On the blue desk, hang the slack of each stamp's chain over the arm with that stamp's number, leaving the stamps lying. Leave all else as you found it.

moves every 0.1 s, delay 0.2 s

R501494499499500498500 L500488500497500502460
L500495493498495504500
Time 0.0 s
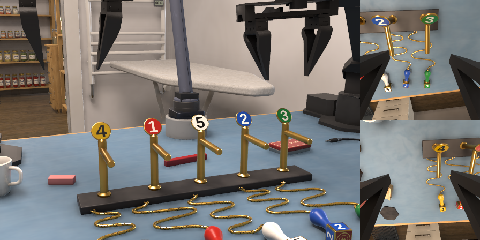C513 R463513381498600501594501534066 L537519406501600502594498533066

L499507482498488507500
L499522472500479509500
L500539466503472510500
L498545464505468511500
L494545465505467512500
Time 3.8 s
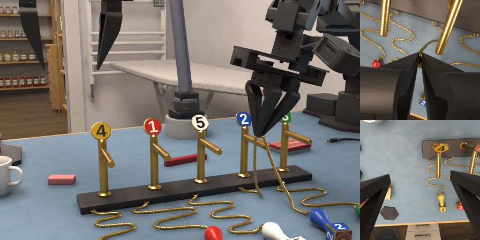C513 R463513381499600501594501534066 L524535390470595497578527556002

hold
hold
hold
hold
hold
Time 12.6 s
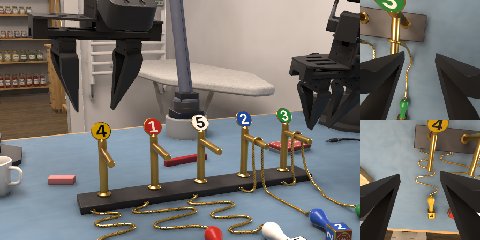C513 R473528372495600507587501549044 L552536405482596523587504549038

R519558495505485501500 L513465504496500501500
R510547502504488501500 L506475503
R506528505503492500500
R504513505
hold
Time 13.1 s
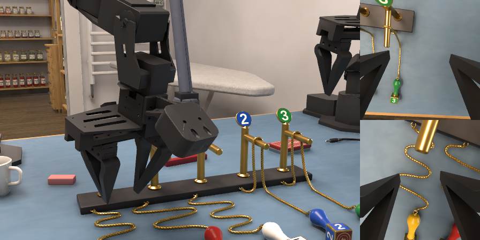C513 R480552367489598513575500566044 L559524404483596522587504550066

hold
hold
hold
hold
R502497503498499498500
R501498505497500497500
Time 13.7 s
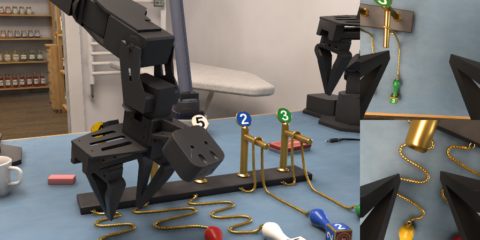C513 R481558368487598515572499569044 L560524404483596523587504550066

R500503506497500498500
R500507505498500499500
R501507503
R502508502499499499460
R502507502499499499460
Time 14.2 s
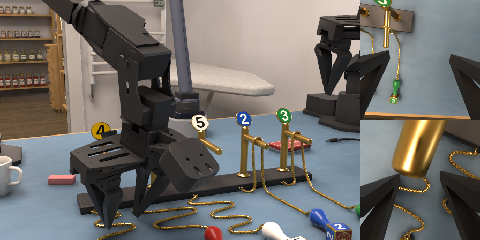C513 R480562369487598514572499569044 L560524404483596523587504550066

R503504502500499499460
hold
hold
hold
hold
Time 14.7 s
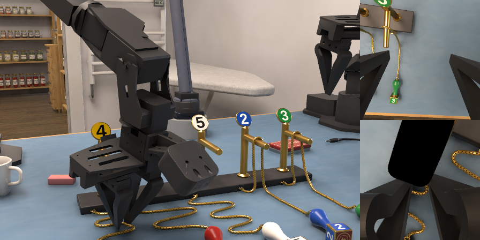C513 R480563369488598513572500570010 L560524404483596523587504550066

hold
R503501502500500500500
R506485496499503498500
R508466490498506496500
R499450488498513496500
R488438487498519496500
R480430492498524496500
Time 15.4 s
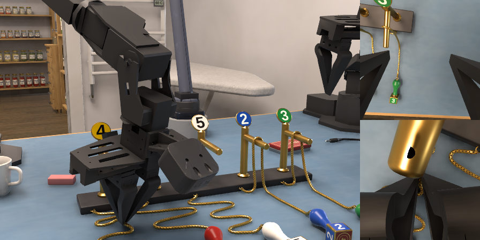C513 R480562369487598514573500568003 L560524404483596523587504550066

R480429500498526495500
R486435506498522495500
R494445509497516495500
R498460506
R500473502498505496500
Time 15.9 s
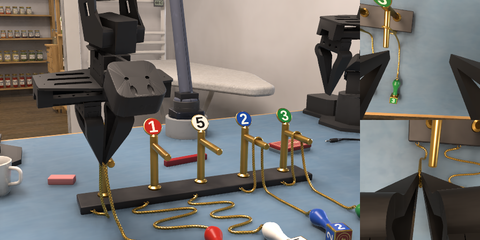C513 R474540368494599516590498543003 L560524404483596523587504550066

hold
hold
hold
R502486498497501497500
hold
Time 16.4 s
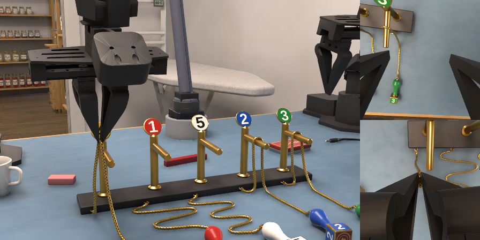C513 R473535370496599517593497538003 L560524405483596523587504550066

R503487500
R507492506498500498500
R512496511499500499500
R518499517
R520501521500498500500
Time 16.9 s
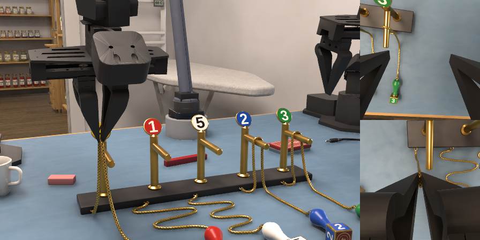C513 R474535370496599516593497537003 L560524405483596523587504550066

R514502523501497499500
R508505523501496499500
R505513522502497500500
R506516519502498501500
R506511513
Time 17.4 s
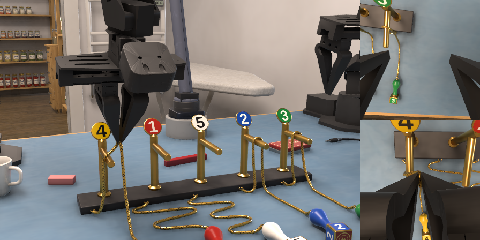C513 R478538378494598518592498539003 L560524405483596523587504550066

hold
R503501504
hold
hold
R503493501499500499512
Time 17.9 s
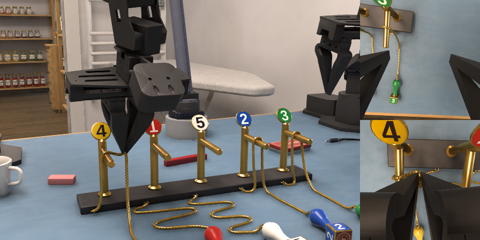C513 R479542381493598519591499541003 L560524405483596523587504550066

R505490499499501498500
R511492489500508498500
R520495477500516497500
R531504468501525497500
R537512465501531496514
